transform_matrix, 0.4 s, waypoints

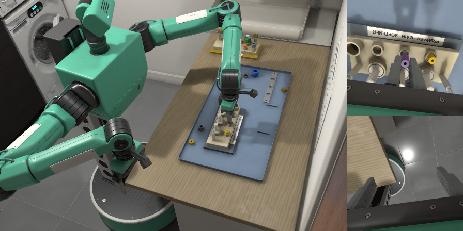R 440 -373 246, 0 0 -100, 0 -100 0, 110. L 562 120 89, 0 0 -100, 14 -99 0, 14. Base. Camera 956 -796 1161, -42 56 -72, 86 49 -12
right matrix: 1.000 0.001 -0.002 0.440 0.001 -1.000 0.001 -0.373 -0.002 -0.001 -1.000 0.246; gripper: 0.110
left matrix: 0.991 0.137 0.003 0.562 0.137 -0.991 0.003 0.120 0.003 -0.003 -1.000 0.089; gripper: 0.014
base: 0.000 0.000 0.000

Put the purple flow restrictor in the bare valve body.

right matrix: 1.000 0.001 -0.002 0.440 0.001 -1.000 0.000 -0.372 -0.002 0.000 -1.000 0.246
left matrix: 0.991 0.133 -0.002 0.562 0.133 -0.991 -0.004 0.120 -0.003 0.004 -1.000 0.087; gripper: 0.000
